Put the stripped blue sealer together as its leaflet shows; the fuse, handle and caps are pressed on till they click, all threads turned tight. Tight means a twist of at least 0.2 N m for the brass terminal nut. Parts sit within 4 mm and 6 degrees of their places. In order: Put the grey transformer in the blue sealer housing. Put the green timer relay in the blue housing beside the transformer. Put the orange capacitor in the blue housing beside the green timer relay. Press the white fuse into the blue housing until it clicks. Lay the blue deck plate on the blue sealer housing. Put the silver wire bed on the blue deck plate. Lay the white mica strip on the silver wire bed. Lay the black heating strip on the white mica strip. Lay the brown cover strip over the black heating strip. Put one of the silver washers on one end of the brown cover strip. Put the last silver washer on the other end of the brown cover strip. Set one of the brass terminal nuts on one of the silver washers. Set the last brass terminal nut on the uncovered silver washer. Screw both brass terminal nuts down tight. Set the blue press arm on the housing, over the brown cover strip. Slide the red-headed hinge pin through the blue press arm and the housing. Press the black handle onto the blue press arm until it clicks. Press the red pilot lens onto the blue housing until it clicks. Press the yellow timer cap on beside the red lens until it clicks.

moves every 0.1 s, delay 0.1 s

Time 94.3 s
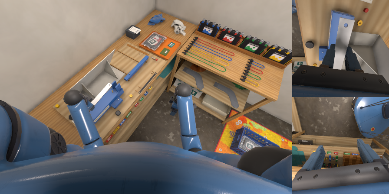C562 R548691330500600500464500407086e555651253 L413685329491598518419482555029e451651248

L504535503488501493500
L503520500490500494500
L501507499495500497500
L501501499
hold
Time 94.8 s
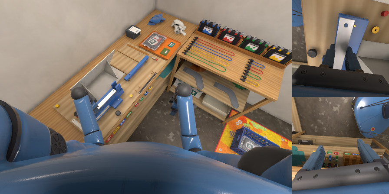C562 R548691330500600500464500407086e555651252 L414699330500600500419500558029e446651257

hold
L493499505
L487499509
L489499508
L494499504500500500500
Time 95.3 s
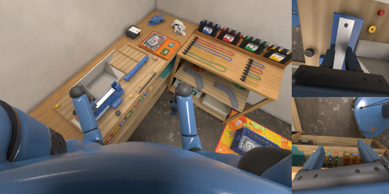C562 R548691330500600500464500407086e555651253 L411699332500600500419500558029e445651260

L497500502
L500502500
L500503499500499500500
L500503500
L500502500
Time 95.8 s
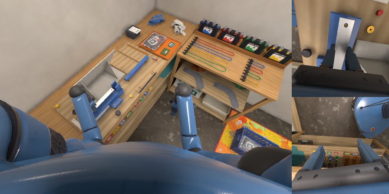C562 R548691330500600500464500407086e555651253 L410700333500600500418500557029e444651262

L501503500501502500500
L501508500500501500500
L500513500
L500515499
L500514500
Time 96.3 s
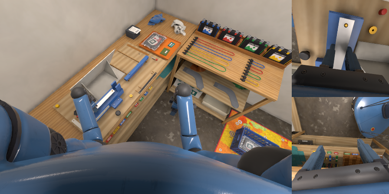C562 R548691330500600500464500407086e555651253 L410705333500600500419500558029e444651262

L500508500
hold
hold
L500501499500500500510
L500501499500500500507
hold
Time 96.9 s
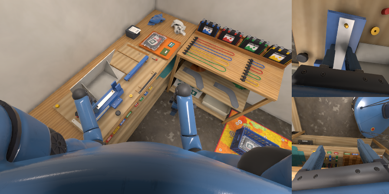C562 R548691330500600500464500407086e555651253 L410708333500600500419500558029e444651261

hold
hold
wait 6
L500488500
L500477500
L499478500500498500500
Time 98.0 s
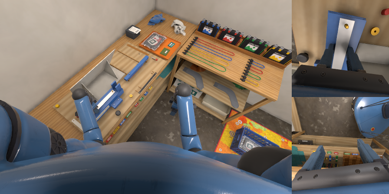C562 R548691330500600500464500407086e555651253 L410706333500600500419500558036e445651261

L497485499500496500500
L492492497500491500500
L487496495500485500503
L486498494500484500500
L489499496500487500500
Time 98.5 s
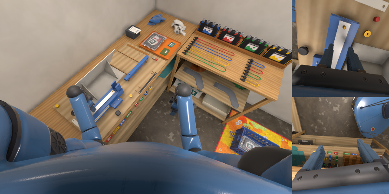C562 R548691330500600500464500407086e555651253 L406699332500600500411500546036e444651262

L494500498500493500500
hold
hold
L500499500500500500500
hold
hold
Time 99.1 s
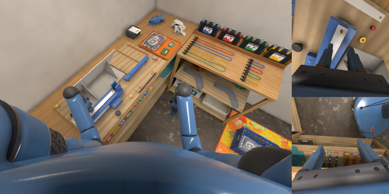C562 R548691330500600500464500407086e555651253 L403699331500600500406500535039e443651262

hold
B501499502
B504495508
B509491516
B514486525
R502501502 B518481533
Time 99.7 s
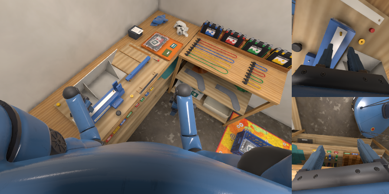C562 R549691331500600500464500407086e555651252 L404699331500600500406500535039e443651263

B522477541
B526473548
B530470555
B533467561
B536465565
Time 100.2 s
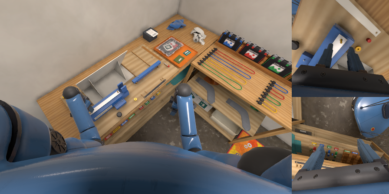C562 R548691330500600500464500407086e553651250 L403699331500600500406500535039e442651263

B538463569
B540462573
B541461575
B542460576
B542459577
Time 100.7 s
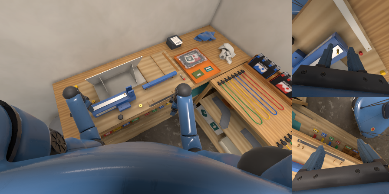C562 R548691330500600500464500407086e553651250 L403699331500600500406500535039e441651262

B542459576
B541460574
B540462572
B538464569
B535466564
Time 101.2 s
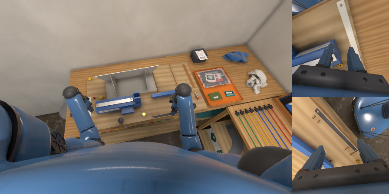C562 R548691330500600500464500407086e552651250 L403698331500600500406500535039e441651262

B531469558
B528472552
B524475545
B520479539
B516483531
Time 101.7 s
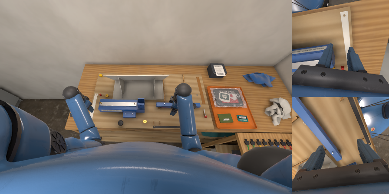C562 R548691330500600500464500407086e554651251 L403699331500600500406500535039e442651262

B512488522
B507492513
B502497506
hold
hold
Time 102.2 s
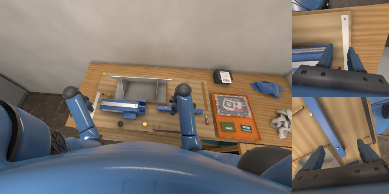C562 R548691330500600500464500407086e555651252 L403699331500600500406500535039e443651262

hold
hold
hold
L498508499500496500500
L494517496500491500500
